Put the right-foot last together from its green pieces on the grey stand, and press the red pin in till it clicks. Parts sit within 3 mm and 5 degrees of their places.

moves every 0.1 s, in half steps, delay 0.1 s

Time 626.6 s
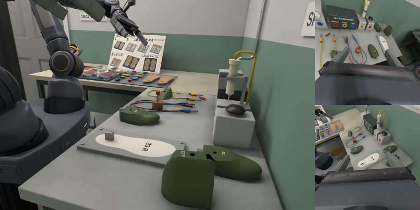C520 R468496344555554563574503433110e371460351 L480511464554555436440472425110e372466494

hold
R499500488500504500500 L501502490500500498500
R498500468500508500500 L504504472500500496500
R498498434500518500500 L509508443500500494500
R498500398500528500500 L513512413499498490500
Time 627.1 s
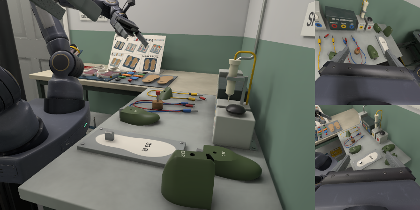C520 R468496339558554561571503430110e372460351 L481511460556553436440473425110e372466495

R499500376500534500500 L516516395499498488500
R498500366500536500500 L515518389497498488500
R496500368500536500500 L517518391497498488500
R496500372500536500500 L518518393499498488500
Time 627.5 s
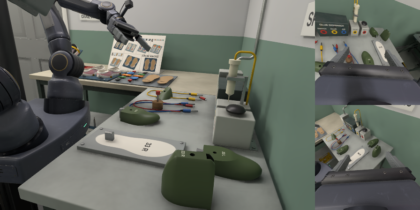C520 R467496308573554542548503412110e381458348 L485516434561547437439478424110e380464498

R498500398500530500500 L516516395499496488500
R498500430498520500500 L518518393499496490500
R498498462498510500500 L520518393499496490500
R499498486 L519518391500494492474
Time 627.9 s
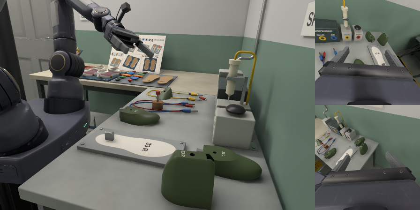C520 R466496292579554530534503406110e387458345 L489520411566543439439482422110e402460498

R500498500500502500500 L519518389500492494500
L521520391500492494500e632496424
L525522386502490496500e622504402
L527526384504488498500e609514387
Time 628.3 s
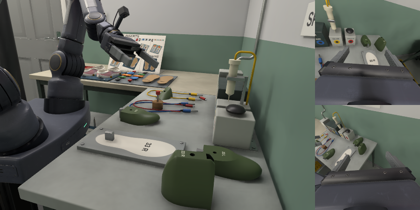C520 R467496291579554529533503406110e387458345 L494524387572540443444485418097e431459482

L527528388504484502500
R498498502 L529530390506482504500
L532532394508480506500
L534532400508480508500
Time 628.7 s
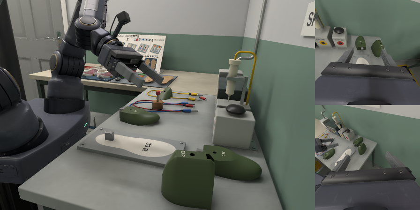C520 R467496291579554529533503406110e387458345 L500531365577544454454488412084e444463462

L534532404511478511500
L535532410511476513500
L533532418513476513500
L531532424513478513500
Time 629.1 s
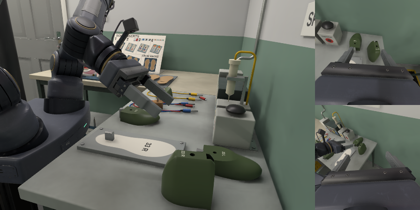C520 R467496291579554529533503406110e387458345 L508539342579556474473494404084e452478430

L526530434511480513500
L523530445511482511500
L516528465506488508500
L509524483
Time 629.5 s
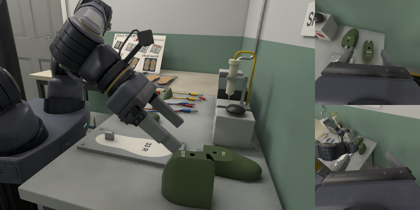C520 R467496291579554529533503406110e387458345 L513545330576564488485500401084e453491415

L504512496500500500500
hold
hold
hold
hold
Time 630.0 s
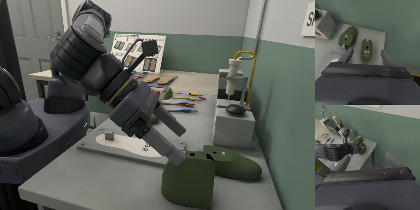C520 R467496291579554529533503406110e387458345 L514548329576564489486500401084e453496411

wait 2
R496498504 L496496504
R496496504
R496496504
L498498502
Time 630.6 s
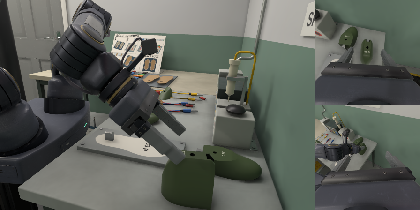C520 R466496291579554529533503406110e386458345 L513548329576564489486500401084e453496411

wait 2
L502506502
L506520502
L512536501500498500500
L516546499
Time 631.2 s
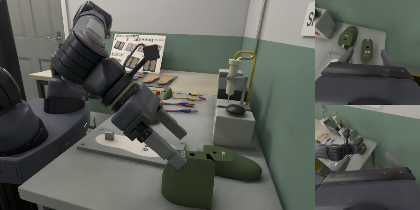C520 R466496291579554529533503406110e386458345 L515552329576565490487500401084e454498410

L518546499
L514540501500500498460
L510530501500500498460
L506518502498500500460
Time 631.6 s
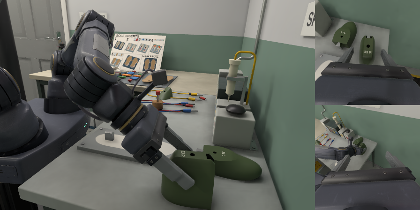C520 R466496291579554529533503406110e386458345 L518561329576564490487500401081e455503408

L502508502498500500460
L500500502500500500473
hold
hold
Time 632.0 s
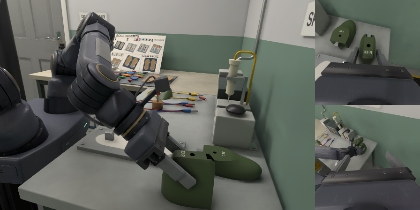C520 R466496291579554529533503406110e386458345 L519562329576564490487500401053e456504408

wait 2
L498490502
L496480504
L487458513500502500500
L473442524
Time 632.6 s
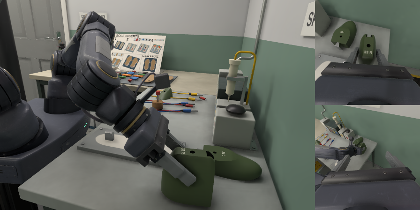C520 R467496291579554529533503406110e386458345 L518559330576565490486500401053e455501410

L455446543500504498500
L436462562500506500500
L424472575500506500500
L421482577500506500500
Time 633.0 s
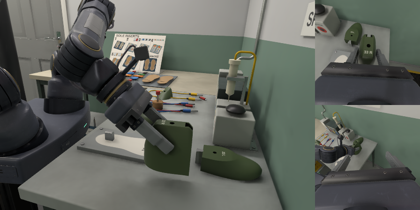C520 R466496292579554529533503406110e386458345 L506550341575564486482500402053e453485422

L417488581500508500500
L413488585500508500500
L413490585500506500500
L413496583500506502500
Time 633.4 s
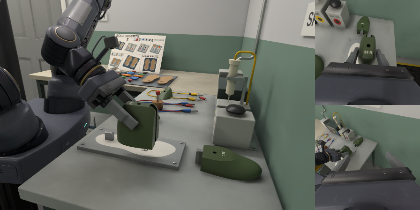C520 R466496291579554529533503406110e386458345 L490548357575564482477500403053e449474434

L419502579500506502500
L430508568500506500500
L454514541
L481518517
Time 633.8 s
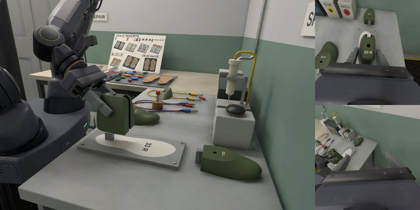C520 R466496292579554529533503406110e387458345 L474550373574564478472499404053e442465446

L496512504
hold
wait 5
L498498502
L496502502
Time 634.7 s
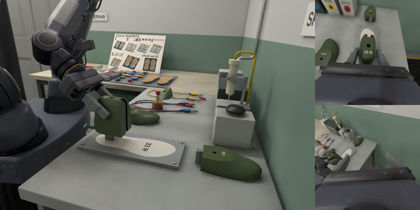C520 R466496291579554529533503406110e387458345 L474552373573565479473500404053e442465445

L496506502
L498508502
L498508502
L498510502
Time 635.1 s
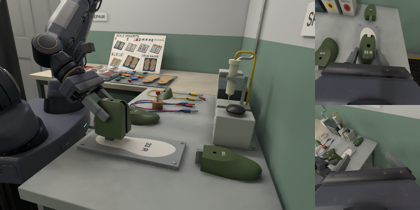C520 R466496291579554529533503406110e387458345 L473554373573565479473500404053e442466444

L498514502
L498516502
L498516502
L498514502
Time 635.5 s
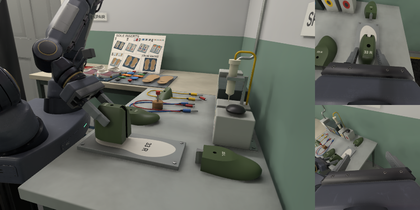C520 R466496291579554529533503406110e387458345 L473558373573565479473500404053e443467442

L498510502
L498506502
L498502502
hold
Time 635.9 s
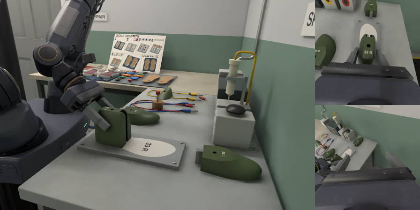C520 R466496291579554529533503406110e387458345 L473560373573565479473500404053e444468440

hold
hold
hold
L498498502500500500520
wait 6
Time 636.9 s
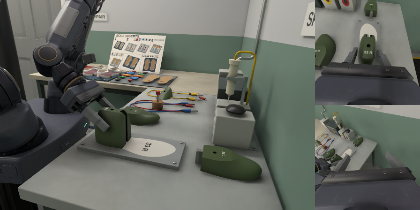C520 R466496291579554529533503406110e387458345 L473560373573565479473500404073e444468440

hold
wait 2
L498490502
L498478502
L500456502
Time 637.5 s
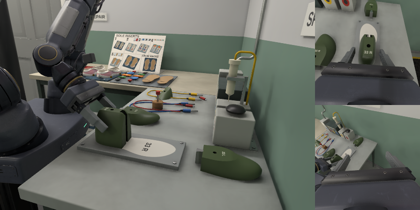C520 R466496291579554529533503406110e387458345 L473558373573565479473500404073e443467442

L502436506500500502500
L507424524502500508500
L517426543505502516535
L528454566508502528500
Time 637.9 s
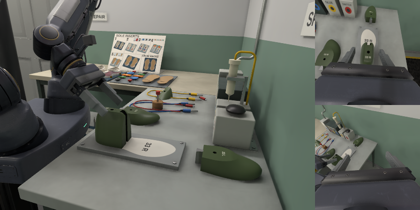C520 R466496291579554529533503406110e387458345 L475545376571568480472500404073e440462456

L535494584510500535500
L535524590510500537500
L536536592510500539500
L536546594512500539500
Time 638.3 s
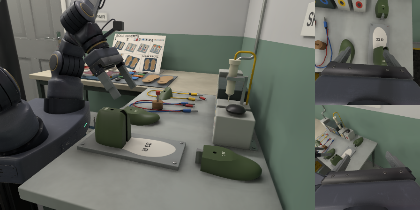C520 R466496291579554529533503406110e387458345 L481543391554583484472500404106e441461470

L536552590512500537500
L529562574508502530500
L519566555505502522500
L508554532505500512500
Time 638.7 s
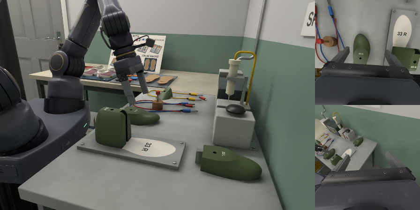C520 R466496291579554529533503406110e387458345 L489557411528596491472499404108e448466481

L501530510
L498512502
hold
hold
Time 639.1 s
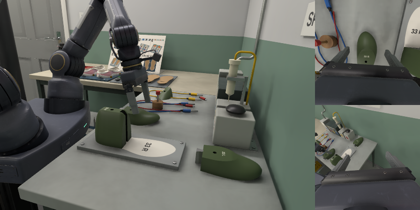C520 R466496291579554529533503406110e387458345 L490563413525597493472500404108e451468480

hold
hold
L500508500
L500520500
L502530502
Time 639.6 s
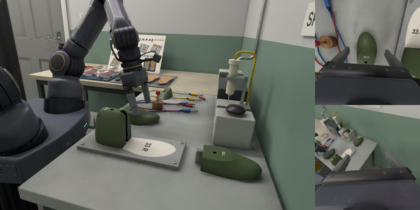C520 R466496291579554529533503406110e387458345 L490565413525597493472500404108e452468480

L502534502
L502532500
L502524500500500500460
L500516500500500500460
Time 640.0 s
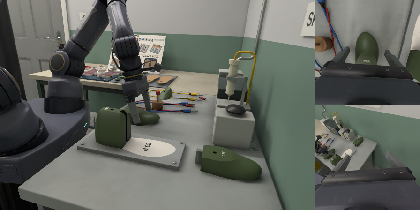C520 R466496291579554529533503406110e387458345 L491571413525597493472500404108e455470478

L500508502500500500460
L500504502
L498500502500500500460
L498498502498500500472
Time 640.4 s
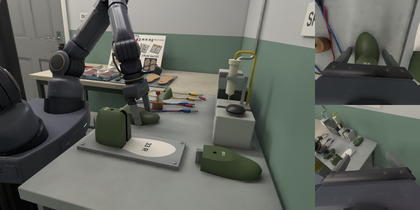C520 R467496291579554529533503406110e387458345 L492573413525597493472500404080e456471477

hold
hold
hold
L498492500
L498480500
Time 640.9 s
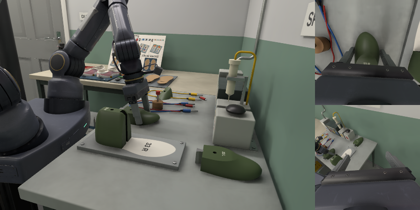C520 R466496291579554529533503406110e387458345 L492573413524597492472500404079e456471477

L498458498
L500436494
L504420472
L511412445
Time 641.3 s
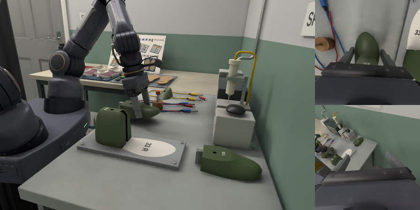C520 R466496291579554529533503406110e387458345 L492566412525597492472500404079e453469479

L515420421
L516436407
L518448401
L518454399
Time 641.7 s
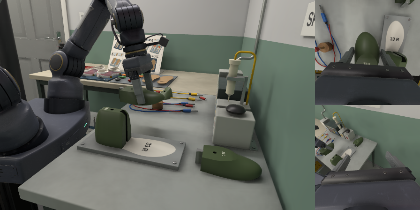C520 R466496291579554529533503406110e387458345 L495549396524597493472500404079e455469471

L520462399
L520470399
L517496417
L512516437
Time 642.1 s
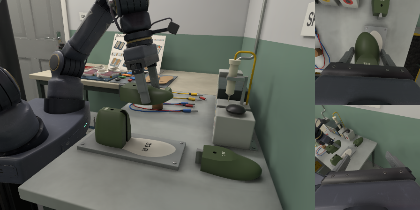C520 R466496291579554529533503406110e387458345 L500541371524597493472500404079e461477448

L508522463
L501518490
hold
hold
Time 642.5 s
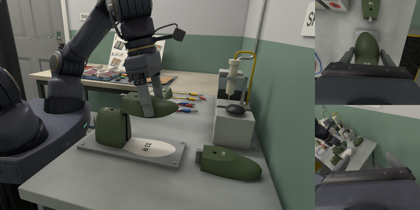C520 R466496291579554529533503406110e386458345 L501546364525597492472500404079e463480443

L498496502
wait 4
L498498502
L498502502
L498506502
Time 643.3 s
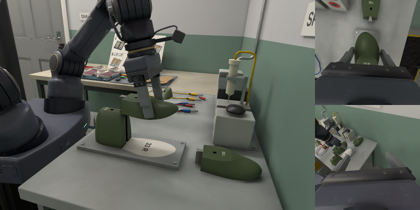C520 R466496291579554529533503406110e386458345 L501546364525597492472499404079e463481443

L498508504
L498508502
L498510502
L498514502
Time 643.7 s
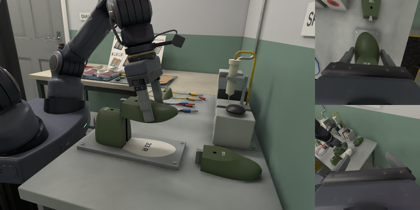C520 R466496291579554529533503406110e386458345 L501549364525597492472500404079e463481443

L498518502
L498524502
L498532502
L498540504
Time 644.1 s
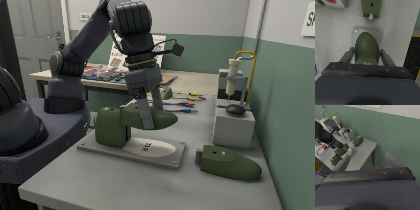C520 R466496291579554529533503406110e386458345 L501554364525597492472499404079e464482442

L498546504502500500500
L498544502
L498544502
L498534502
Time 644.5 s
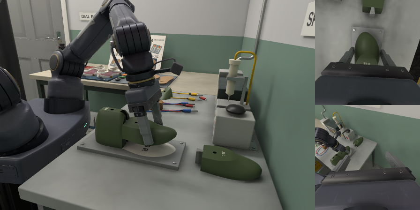C520 R466496291579554529533503406110e386458345 L501565364525597493472500404079e467486441

L496526502
L498518502
L498514502
hold
